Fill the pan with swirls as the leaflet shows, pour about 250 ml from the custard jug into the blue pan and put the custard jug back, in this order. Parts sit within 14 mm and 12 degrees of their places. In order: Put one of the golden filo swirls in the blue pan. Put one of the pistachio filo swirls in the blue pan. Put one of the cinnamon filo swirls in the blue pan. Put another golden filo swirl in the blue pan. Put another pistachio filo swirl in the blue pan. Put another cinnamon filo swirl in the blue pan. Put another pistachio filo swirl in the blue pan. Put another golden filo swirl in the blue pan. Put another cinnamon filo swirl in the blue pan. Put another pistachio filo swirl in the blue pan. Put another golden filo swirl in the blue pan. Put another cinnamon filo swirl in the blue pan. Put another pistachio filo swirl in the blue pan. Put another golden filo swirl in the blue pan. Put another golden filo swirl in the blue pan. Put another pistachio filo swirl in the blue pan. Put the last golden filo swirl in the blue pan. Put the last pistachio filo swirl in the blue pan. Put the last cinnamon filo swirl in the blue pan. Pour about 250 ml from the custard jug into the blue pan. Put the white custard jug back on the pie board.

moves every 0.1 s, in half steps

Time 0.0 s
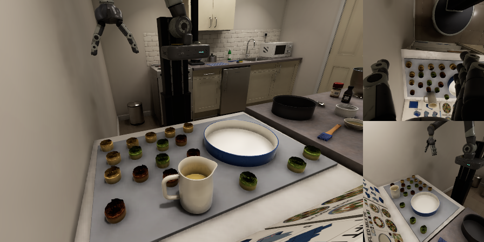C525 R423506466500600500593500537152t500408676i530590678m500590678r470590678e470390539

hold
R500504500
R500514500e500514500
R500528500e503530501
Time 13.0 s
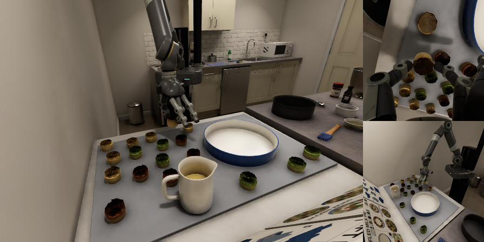C525 R489577427502600497569496428048t500463676i530617662m500534678r470617662e465432488

R583490434
R585498433
R584500435
R582500436
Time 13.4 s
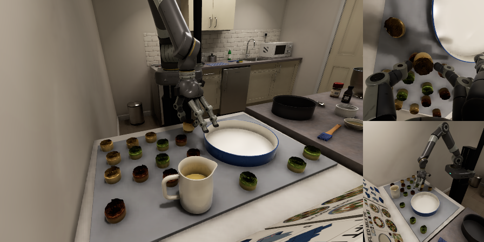C525 R508575413502600498569497428048t500463676i530614665m500534678r470614665e472438477

R582500436
R582500436
R583502438
R577504440
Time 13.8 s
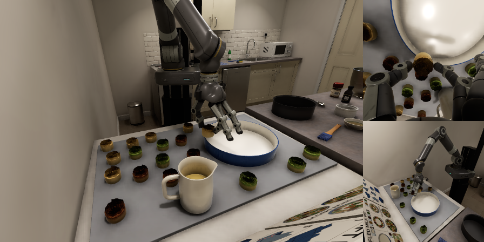C525 R526576398502600498569498427047t500463676i530614665m500534678r470614665e481447465

R557514455
R536520472
R514514488
R503504497
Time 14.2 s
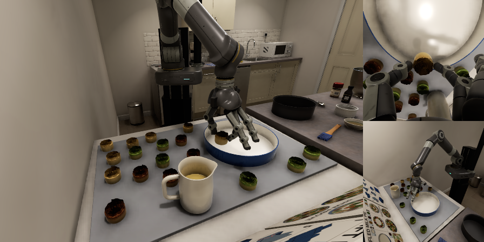C525 R536579391502600498569498428047t500463676i530614665m500534678r470614665e487454459

hold
hold
R498518501
R497536499
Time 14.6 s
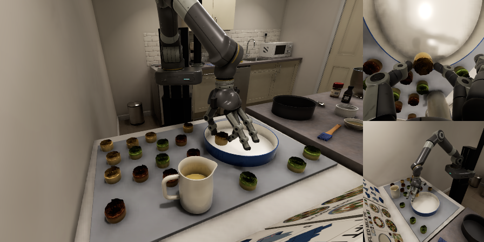C525 R535581391502600498569497428047t500463676i530614665m500534678r470614665e487455459

R499548498
R502548499e499526481
R501540502497500499500
R498526501
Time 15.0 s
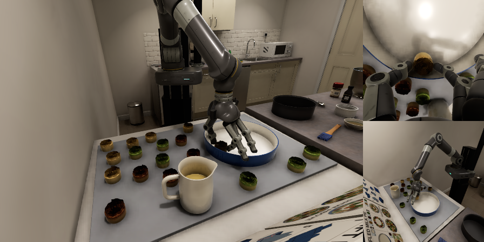C525 R535591391502600497569496428047t500463676i530614665m500533678r470614665e487460455

R499514503
hold
hold
R500498500
hold
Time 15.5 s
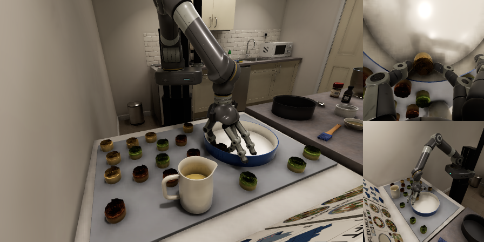C525 R535593391503600497569496428047t500463676i530614665m500533678r470614665e487461454

hold
R500500500t500501500m500498500
R500502500t500499500m500500501
R500500500t500498500m500502500
R500494500t500497500m500503500
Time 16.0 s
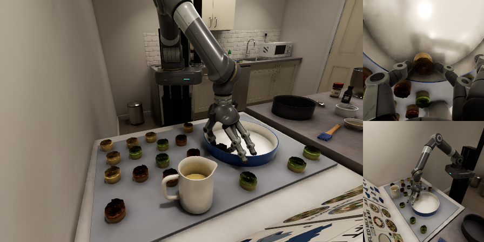C525 R535593391503600497569496428048t500463676i530614665m500534679r470614665e487461454

R500476500t500496500m500504499
R499458498500502500500i500502499m500504500r500502499
R504448488500512500500i500506496r500506496
R507450475502522499500i500508494r500508494
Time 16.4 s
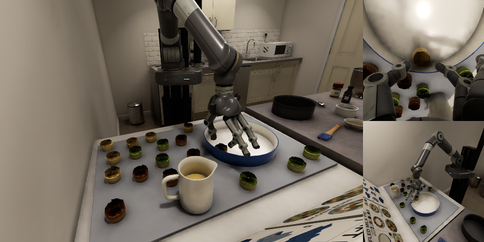C525 R536583389503600496564496423056t500459676i530617663m500539678r470617663e487457457

R511468469503528501500i500507494r500507494
R512486467501532502500i500505496r500505496
R513496464500534500500i500503497r500503497
R513498462500534500500i500502499r500502499
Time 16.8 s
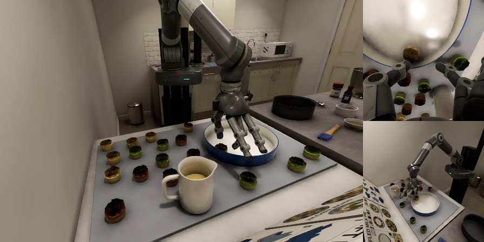C525 R539580383502600497546497411057t500459676i530623658m500539678r470623658e492459456

R511500463500534500500i500501499r500501499
R512502465500534500500
R511500463498534501500
R513500464497534499500
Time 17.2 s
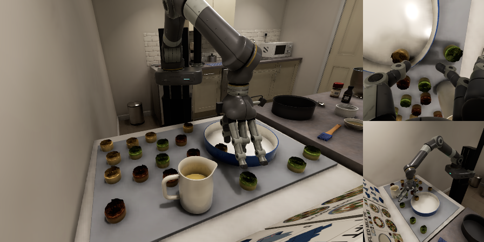C525 R541580373500600497517497402057t500459676i530620661m500539678r470620661e497465452

R512500465497534499500i500503497r500503497
R512500465500534500500i500503497r500503497
R512500465500534500500i500503497r500503497
R511500463498532501500i500506494r500506494
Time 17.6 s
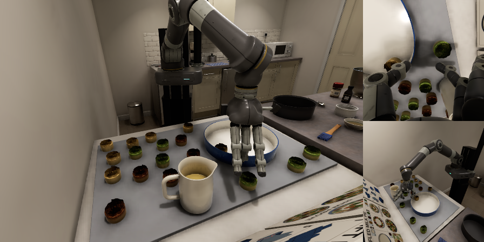C525 R544580365500600497490497401057t500459676i530617663m500539678r470617663e503472449

R512500465498532501500i500507494
R512500465500534500500
R513502462499534498500i500503497
R510506461498534501500i500503497
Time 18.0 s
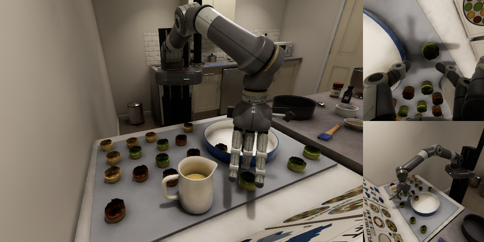C525 R547580357499600497464497407057t500459676i530621660m500539678r470619662e508482446

R512518465498532501500i500503497
R512532467500528500500
R509542479500518500500
R501544491497508499500i500505496
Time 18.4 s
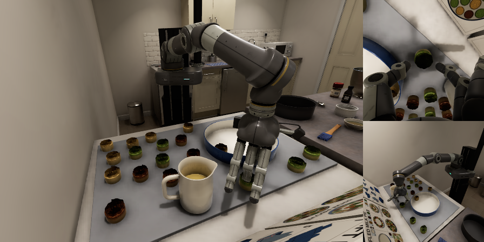C525 R549587352498600498449497414057t500459676i530621660m500539678r470619662e514498443

R499526498497502499500
R500506500i500503497
hold
hold
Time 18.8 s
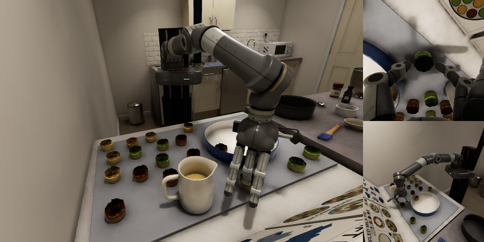C525 R549590352498600497448496415057t500459676i530625657m500539678r470619662e514499443

R497516499t500504500m500495500
R497528499t500505500
R497522499m500495500
Rt500505500m500495500
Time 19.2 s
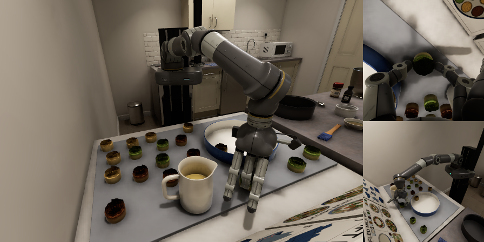C525 R549594351498600497448496415050t500462676i530625657m500535678r470619662e514502443

R500496500t500502500i500498502m500495499r500505496
R500492500i500494505r500502498
R500474500i500493506r500500499
R498452501i500493505m500497499r500499501
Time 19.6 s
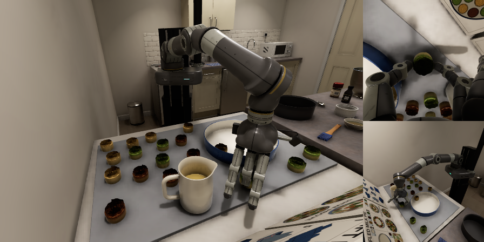C525 R549590351498600497448496415048t500463676i530619661m500534678r470617664e514500443

R497424503i500494505r500501499
R497410510500498500500
R491420525500494500500t500503499i500497502m500496499r500501499e476416516
R484444545503490501500r500498501
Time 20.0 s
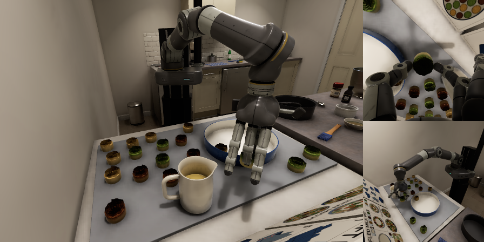C525 R547573355498600496451496413047t500463676i530614666m500534678r470618663e511485446

R480460556503488501500r500497502
R477478566500486500500r500496503
R475492577500482500500
R471496588502480499500
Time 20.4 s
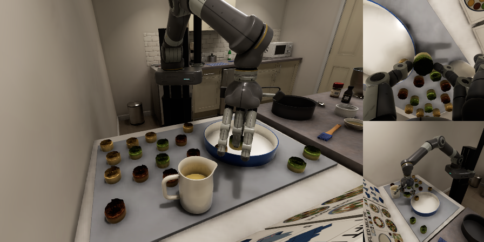C525 R542569371499600496462495408047t500464676i530613666m500533678r470614665e503464454

R468498595503480501500
R466500601503478501500
R464500603502478499500
R467510598502478499500
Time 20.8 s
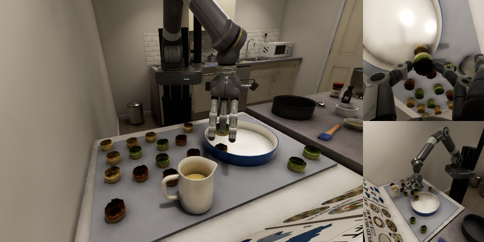C525 R534569393500600495478495403046t500464675i530613666m500533678r470614666e495447466

R467528589503480501500
R478544563503486501500
R491548530
R496536510503498501500
